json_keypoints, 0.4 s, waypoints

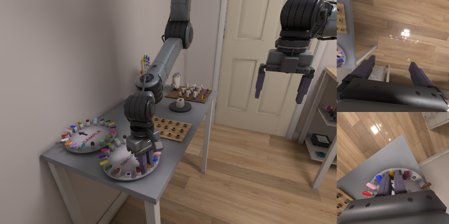R 389 -242 41, 0 0 -100, 93 -38 0, 13. L 202 100 264, 0 0 -100, 0 100 0, 94. Base. Camera 772 13 477, -81 -36 -47, -40 92 -2
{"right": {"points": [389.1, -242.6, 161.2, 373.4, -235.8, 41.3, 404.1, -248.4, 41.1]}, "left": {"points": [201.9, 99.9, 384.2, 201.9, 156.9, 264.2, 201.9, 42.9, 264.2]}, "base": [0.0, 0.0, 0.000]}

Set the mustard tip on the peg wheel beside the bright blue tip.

{"right": {"points": [388.9, -242.3, 161.2, 366.4, -233.0, 41.2, 411.0, -251.2, 41.1]}, "left": {"points": [201.8, 100.3, 384.3, 201.8, 157.3, 264.3, 201.8, 43.3, 264.3]}, "base": [-0.1, -0.2, 0.000]}
